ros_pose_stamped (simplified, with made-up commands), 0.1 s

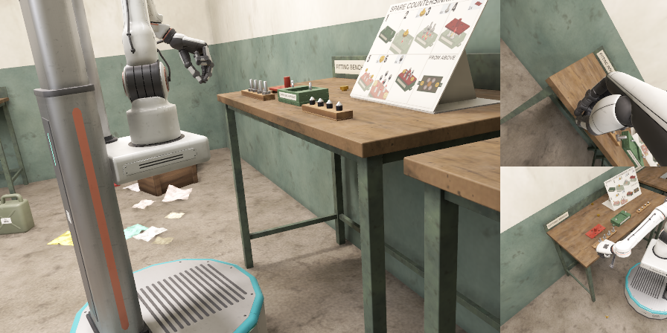R 423 355 947, 8 -28 -96, 99 -7 10, 0, tips 22 59 176, 33 75 178, 9 73 178, -14 58 86, -30 57 77. Base. Camera -375 -1227 1058, 50 82 -28, 83 -55 -11
pose: {position: {x: 0.4227, y: 0.3549, z: 0.9473}, orientation: {x: 0.728, y: 0.670, z: -0.066, w: 0.131}}
gripper: {position: 0.0000}
thumb: {thumb_x: 0.0217, thumb_y: 0.0590, thumb_z: 0.1765}
index: {index_x: 0.0334, index_y: 0.0746, index_z: 0.1778}
middle: {middle_x: 0.0091, middle_y: 0.0729, middle_z: 0.1780}
ring: {ring_x: -0.0142, ring_y: 0.0580, ring_z: 0.0861}
little: {little_x: -0.0304, little_y: 0.0574, little_z: 0.0774}
base: {forward: 0.0000, left: 0.0000, turn_left: 0.000}

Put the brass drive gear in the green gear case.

pose: {position: {x: 0.4009, y: 0.3888, z: 0.9086}, orientation: {x: 0.717, y: 0.680, z: -0.077, w: 0.134}}
thumb: {thumb_x: 0.0218, thumb_y: 0.0616, thumb_z: 0.1758}
index: {index_x: 0.0331, index_y: 0.0736, index_z: 0.1775}
middle: {middle_x: 0.0089, middle_y: 0.0716, middle_z: 0.1776}
ring: {ring_x: -0.0144, ring_y: 0.0582, ring_z: 0.0863}
little: {little_x: -0.0299, little_y: 0.0571, little_z: 0.0781}
base: {forward: 0.0000, left: -0.0001, turn_left: 0.000}
